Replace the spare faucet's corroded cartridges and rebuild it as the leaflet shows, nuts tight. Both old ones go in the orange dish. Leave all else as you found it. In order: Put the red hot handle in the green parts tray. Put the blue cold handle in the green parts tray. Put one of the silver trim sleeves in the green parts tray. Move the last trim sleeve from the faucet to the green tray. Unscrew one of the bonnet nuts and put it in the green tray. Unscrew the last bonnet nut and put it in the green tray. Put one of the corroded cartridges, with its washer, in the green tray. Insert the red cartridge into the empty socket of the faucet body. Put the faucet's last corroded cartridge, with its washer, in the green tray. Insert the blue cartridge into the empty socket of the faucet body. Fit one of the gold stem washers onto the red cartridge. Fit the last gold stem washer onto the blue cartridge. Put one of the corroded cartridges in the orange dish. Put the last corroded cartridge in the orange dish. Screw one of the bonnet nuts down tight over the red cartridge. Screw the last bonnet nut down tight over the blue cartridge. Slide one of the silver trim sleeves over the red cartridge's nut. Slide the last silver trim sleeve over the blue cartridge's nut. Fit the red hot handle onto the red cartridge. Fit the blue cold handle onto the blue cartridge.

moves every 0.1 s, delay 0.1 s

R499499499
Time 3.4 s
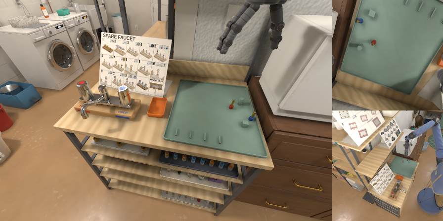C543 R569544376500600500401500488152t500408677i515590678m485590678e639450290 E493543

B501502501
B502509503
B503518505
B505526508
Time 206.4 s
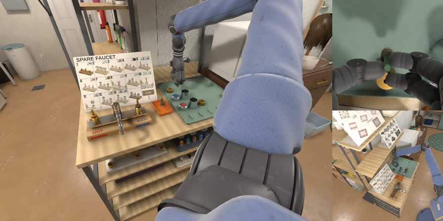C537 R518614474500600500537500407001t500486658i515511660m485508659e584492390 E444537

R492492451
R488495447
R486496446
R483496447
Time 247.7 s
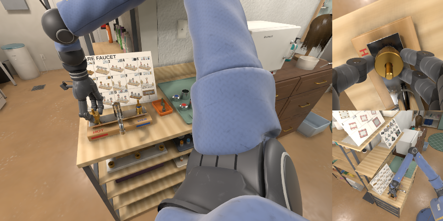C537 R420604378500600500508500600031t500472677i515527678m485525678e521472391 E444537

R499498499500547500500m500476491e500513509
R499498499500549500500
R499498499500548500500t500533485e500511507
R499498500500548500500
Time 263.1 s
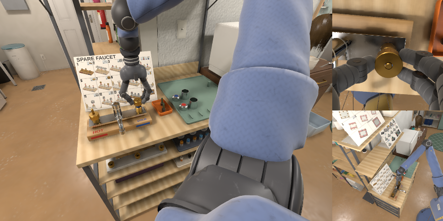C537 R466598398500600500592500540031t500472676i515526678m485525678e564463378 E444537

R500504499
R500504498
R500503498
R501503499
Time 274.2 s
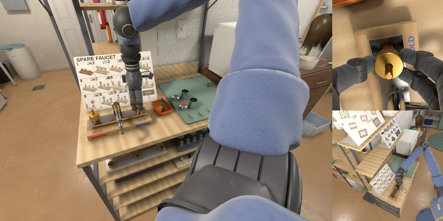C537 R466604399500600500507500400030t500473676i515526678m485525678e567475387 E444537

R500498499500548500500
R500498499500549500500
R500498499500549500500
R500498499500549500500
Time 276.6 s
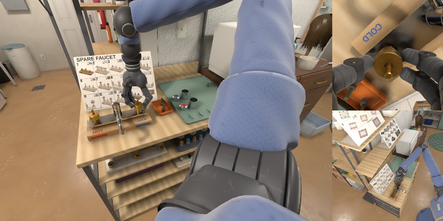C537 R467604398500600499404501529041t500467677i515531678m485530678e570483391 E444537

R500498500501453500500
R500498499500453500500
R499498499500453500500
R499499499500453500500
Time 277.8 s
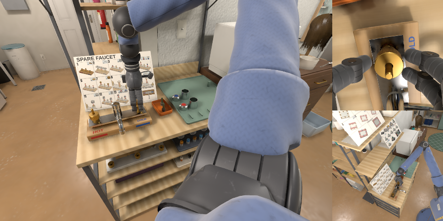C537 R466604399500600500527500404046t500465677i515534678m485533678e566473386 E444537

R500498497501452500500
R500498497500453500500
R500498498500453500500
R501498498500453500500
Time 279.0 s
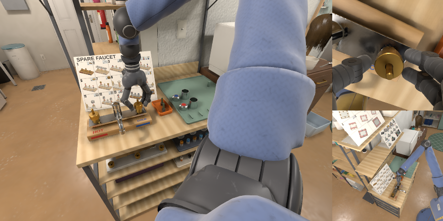C537 R466604398500600500567500574046t500465677i515534678m485533678e561462378 E444537

R501498499500457501500
R501499499500475500500
hold
R500498499500499500500
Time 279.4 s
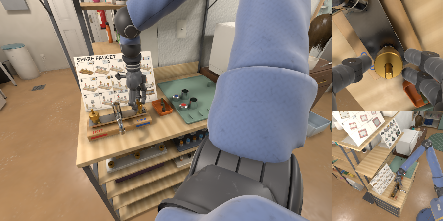C537 R467604398500600500515500599046t500465677i515534678m485533678e560459376 E444537

hold
hold
R500499498
hold
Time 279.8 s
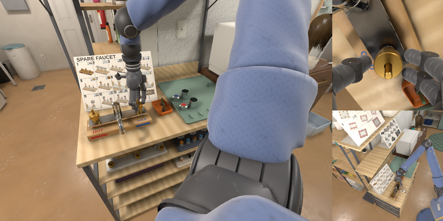C537 R467604398500600499514501599046t500465677i515534678m485533678e560459376 E444537

R500499498
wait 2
Rt500501500i500499500
R500499498500501500500t500505500i500495500m500495500
hold
R500498499500502500500t500505500i500495500
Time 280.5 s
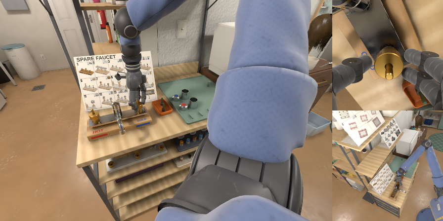C537 R467604398500600499515501599044t500466677i515532678m485533678e560459376 E444537

R500498499501502500500t500505500i500495500m500495500
R501498499501502500500t500505500i500495500m500495500
R501498498500504500500t500500499i500499500
R500499498500513500500t500503499i500497499m500499500
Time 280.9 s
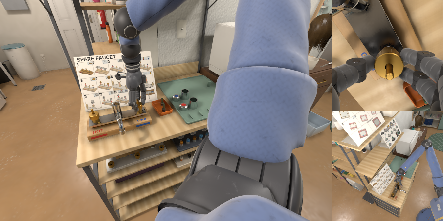C537 R466604398500600500517500599034t500471677i515528678m485527678e560459376 E444537

R500499499500523500500t500509497i500493498m500495498
R500499498500535500500t500515496i500489497m500491497
R500499498500545500500t500516495i500488497m500490497
R499498499500548500500i500488496m500490497
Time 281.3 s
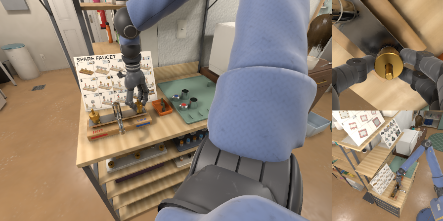C537 R466604398500600500549500587032t500472676i515527678m485526678e561461378 E444537

R500498499500549500500
R500498499500549500500
R500498499500549500500
R500498499500549500500
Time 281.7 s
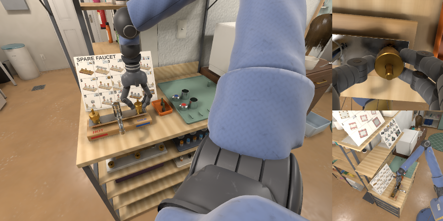C537 R466604398500600500595500533031t500472676i515526678m485525678e563465381 E444537

R500498499500548500500
R500498499500549500500
R500498499500549500500
R500498499500549500500
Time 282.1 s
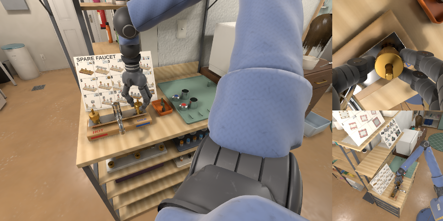C537 R466604398500600500592500461031t500473676i515526678m485525678e565469383 E444537

R500498499500549500500
R500498499500549500500
R500498499500549500500
R500498498500549500500
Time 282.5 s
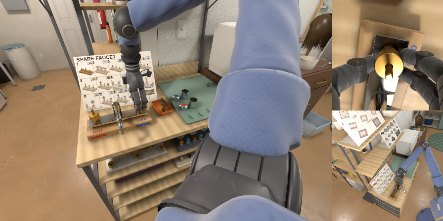C537 R466604398500600500542500409031t500473676i515526678m485525678e566473386 E444537

R501498498500549500500
R501498499500549500500
R500498498500549500500
R500498498500549500500
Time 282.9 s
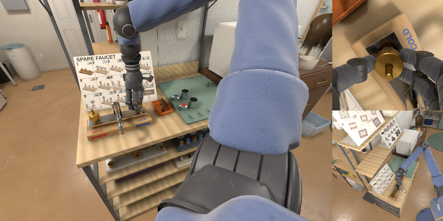C537 R466604399500600500471500404031t500473676i515526678m485525678e567476388 E444537

R500498498500548500500
R501498498500549500500
R500498498500549500500
R500498498500549501500
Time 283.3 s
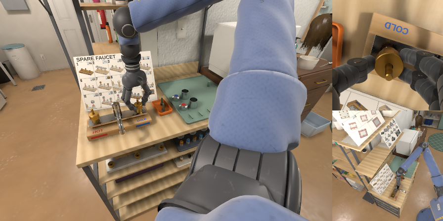C537 R466604399501600500420501440031t500472676i515526678m485525678e568480389 E444537

R500498498500549501500
R501498498499549500500
R500498498499549500500
R500498498500549500500
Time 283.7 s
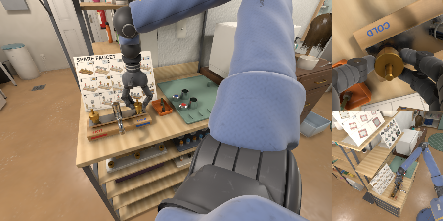C537 R467604398500600500402501519031t500472676i515526678m485525678e570483391 E444537

R500498498500549500500
R500498498500540500500
R500498499500521500500
hold
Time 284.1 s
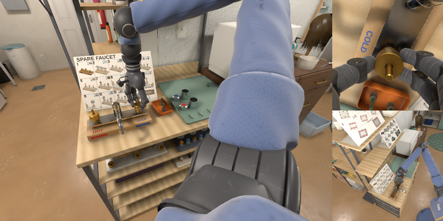C537 R467604398500600499431501573031t500472676i515526678m485525678e571485393 E444537

hold
R500498499501498501500t500512496i500491498m500492498
R500498499501496501500t500505499i500496499m500497499
R500498499500490500500t500499500i500501500m500501500
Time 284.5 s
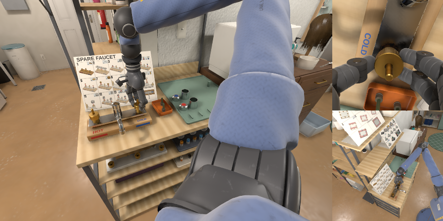C537 R467604398500600499440501580031t500472677i515526678m485525678e571486393 E444537

R500498499500482500500t500498500i500502500m500502500
R500498499500469500500t500497500i500503500m500503500
R500499499501458500500t500496500i500504500m500504500
R500499499501453500500t500495500i500505500m500506500
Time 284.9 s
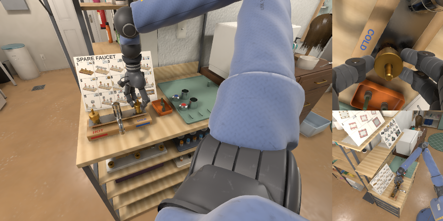C537 R467604398500600499420500560036t500470677i515529678m485527678e571485392 E444537

R500498499500452500500e499499500
R500498500500452500500
R500499500500453500500
R500498499501453500500
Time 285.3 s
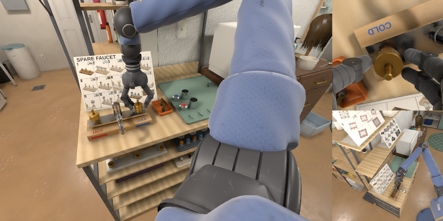C537 R467605399500600500400500493046t500465677i515533678m485533678e570483391 E444537

R499498498501452500500
R499498498500453500500
R499499498500453500500
R500499499500452500500
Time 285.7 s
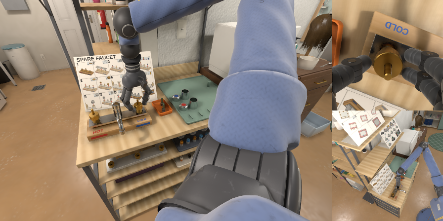C537 R466605399500600500428500430046t500465677i515533678m485533678e568479389 E444537

R500498499501452500500
R499498498501453500500
R499498497500453500500
R500499498500453500500
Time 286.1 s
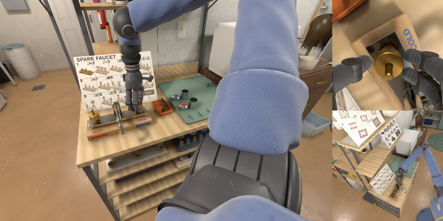C537 R466605399500600500483500401046t500465677i515533678m485533678e566475387 E444537

R500499499500453500500
R500498498500453501500
R500498498500453501500
R501498498501452500500
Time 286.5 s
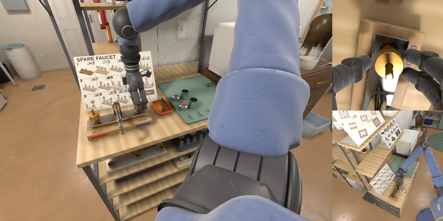C537 R466605398500600500559500419046t500465677i515533678m485533678e565472385 E444537

R500498497501452500500
R500498497500453500500
R501498498500453500500
R501498499500453501500
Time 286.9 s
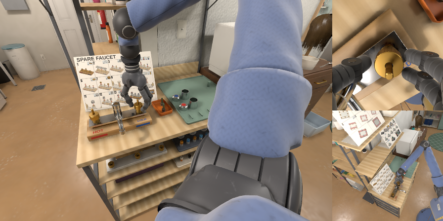C537 R466605398500600500595500470046t500465677i515533678m485533678e563468383 E444537

R501498498500453501500
R501499498500453500500
R501499498501453500500
R501498499501453500500
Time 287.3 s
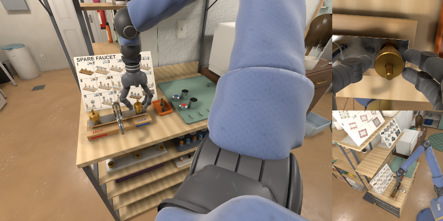C537 R466605398500600499588500547046t500465677i515533678m485533678e562465380 E444537

R501498499500453500500
R501498499500453500500
R501498499500457500500
R501498499500474500500
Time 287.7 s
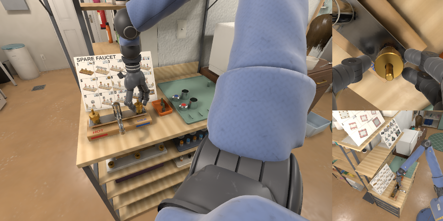C537 R466605398500600500537500593046t500465677i515533678m485533678e560461377 E444537

hold
hold
hold
hold
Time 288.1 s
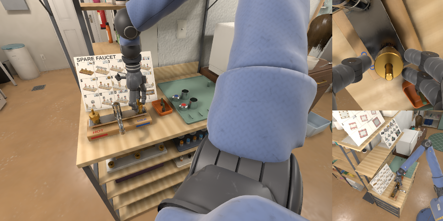C537 R467605398500600499514501599046t500465677i515533678m485533678e559460376 E444537

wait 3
Rt500506500i500495500m500495500
R500498499500501500500
R500498499500502500500t500506500i500495500
R500498498501502500500t500506500i500495500m500495500
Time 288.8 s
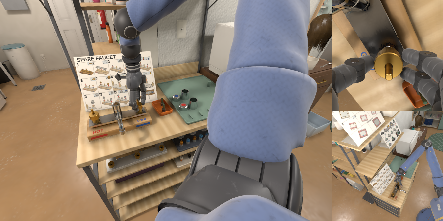C537 R467604398500600499516501599037t500469677i515530678m485529678e559460376 E444537

R500498498501502500500t500501500i500495500m500496500
R500498499500504500500i500499500m500496501
R500499499500513500500t500507498i500495498m500496499
R500499498500523500500t500521493i500486496m500488496
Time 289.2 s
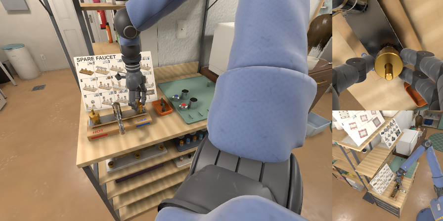C537 R467604398500600500522500598034t500470677i515527679m485527679e559460376 E444537

R500499498500535500500t500531487i500478492m500479492
R500498498500544500500t500527489i500480493m500481493
R500498499500548500500t500529487i500478492m500479492
R500498499500549500500t500531486i500475491m500477491
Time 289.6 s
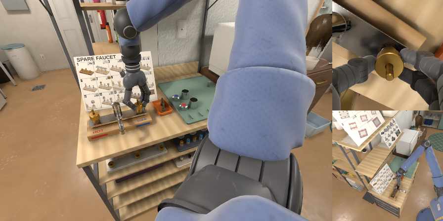C537 R466604398500600500570500571030t500474676i515526678m485525678e561462379 E444537

R500498499500549500500t500532485m500477491
R500498499500548500500
R500498499500548500500
R500498499500549500500
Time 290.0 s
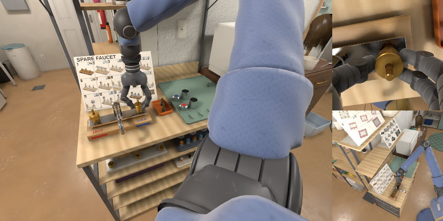C537 R466605398500600500600500507029t500474676i515526678m485525677e563467382 E444537

R500498499500548500500
R500498499500548500500
R501498499500548500500
R501498499500549500500
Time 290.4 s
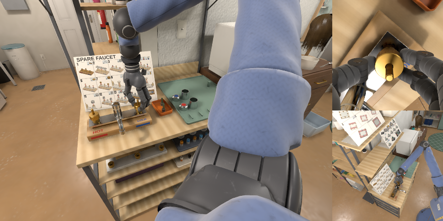C537 R466605398500600500579500439029t500474676i515526678m485525677e565470384 E444537

R501498499500549500500
R501498498500549500500
R500497498500548500500
R500497498500548500500
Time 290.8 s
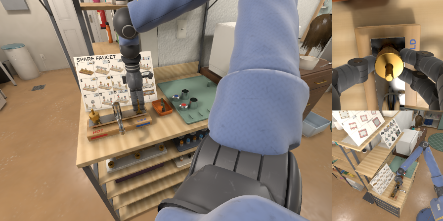C537 R466605399500600500518500402029t500474676i515526678m485525677e566474386 E444537

R501498498500548500500
R501497498500548500500
R500497498500540500500
R500498498500527500500
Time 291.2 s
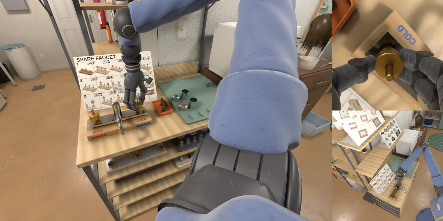C537 R466605399500600500450500413029t500474676i515526678m485525677e568478388 E444537

R500497498500518500500
R500497498501516500500
R500497498501516500500
R500497498500515500500
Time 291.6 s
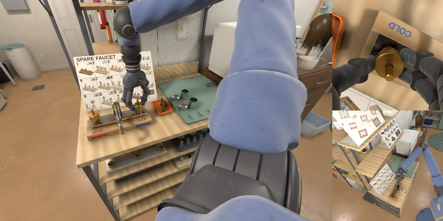C537 R466605399500600500427501432029t500474676i515526678m485525677e568479389 E444537

R500497498500515500500
R500497498500515500500
R500497498500515500500
R500497499500516500500t500528488i500478492m500479492
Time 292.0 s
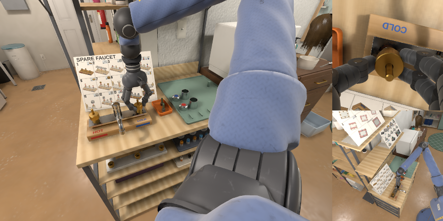C537 R467605399501600500414500450029t500474676i515526678m485525677e569480390 E444537

R499497499500516500500t500531486i500475491m500476491
R499497498500516500500
R500497498501516500500
R500497499501515500500i500476491m500477491
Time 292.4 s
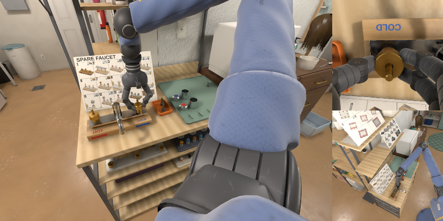C537 R467605398501600499404500471029t500474676i515526678m485525677e569481390 E444537

R500497499500516500500
R500497499500516500500
R500497499500513500500
R500497499500509500500
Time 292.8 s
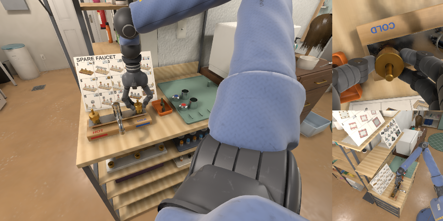C537 R467605398500600500400500494029t500474676i515526678m485525677e569482391 E444537

R499497499500507500500
R499497499501506500500
R500498499500498500500
hold
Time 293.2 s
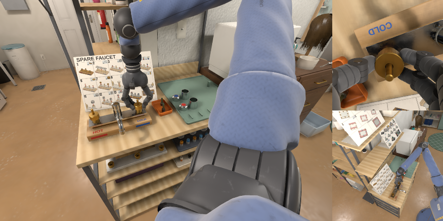C537 R467605398500600500400500502029t500474676i515526678m485525677e569483391 E444537

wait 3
R500499498t500518494i500486496m500487496
Rt500502500i500499500m500499500
Rt500499500i500501500m500501500
Rt500498500i500503500m500502500
R501498499t500497500i500503500m500503500
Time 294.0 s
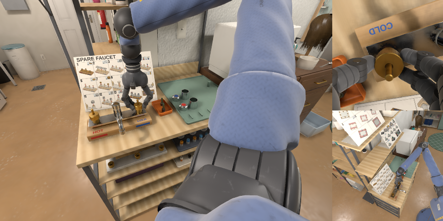C537 R467605398500600499400500499033t500471677i515528678m485527678e570483391 E444537

R501495499t500493500i500507500m500507500
R500485498500497500500t500486500i500513500m500515500
R500473498501492500500t500489500i500511500m500512500
R500464498501487500500i500507500
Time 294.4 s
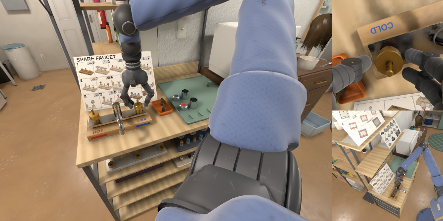C537 R467601398500600499400500495053t500461677i515537678m485537678e570481390 E444537

R502461499500484500500i500502500m500502500
R509469502500483500500e510481482
R517480506500483500500e513480479
R524491508500483500500e518491484
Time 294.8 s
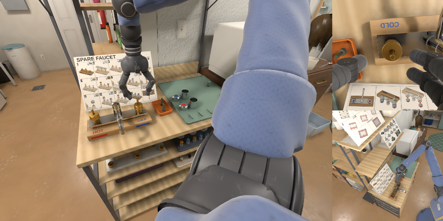C537 R469588399500600500404500472060t500458677i515541678m485541678e574474383 E444537

R528499509500482499500e523505492
R529504510500482499500e523511497
R528505510501482500500e521510496
R526505509501481500500
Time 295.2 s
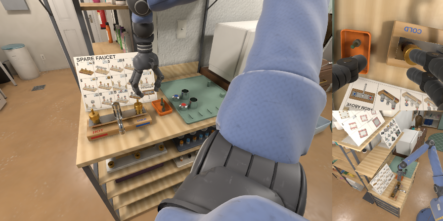C537 R479587404500600499413500450060t500458677i515541678m485541678e583473378 E444537

R526505508501481499500e515499490
R525505508501482499500e510488483
R525504508501482499500e511491485
R525504508501482500500e515500490
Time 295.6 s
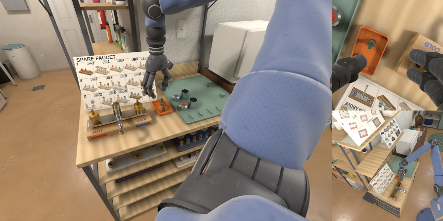C537 R492591408500600500433500426060t500458677i515541678m485541678e591472373 E444537

R526505509500482500500
R526505509500481500500
R525505509501481500500
R525504508501482499500
